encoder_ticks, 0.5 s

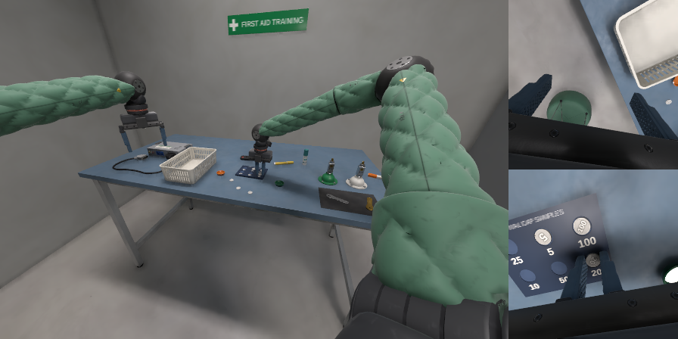R joints -38 127 19 99 117 -63 76, 752 -541 20, 0 0 -100, -82 -57 0, 19. L joints 107 11 -91 68 -76 98 -123, 893 -91 218, 0 0 -100, 0 -100 0, 110. Torso joints 502. Camera 138 -58 441, 72 -52 -46, -58 -81 0
1617,3496,2262,3173,3379,1333,2913,19,3260,2173,1015,2817,1181,3163,654,110,502

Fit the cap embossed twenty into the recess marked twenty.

1616,3496,2262,3171,3381,1332,2912,34,3260,2173,1015,2817,1181,3163,654,110,502
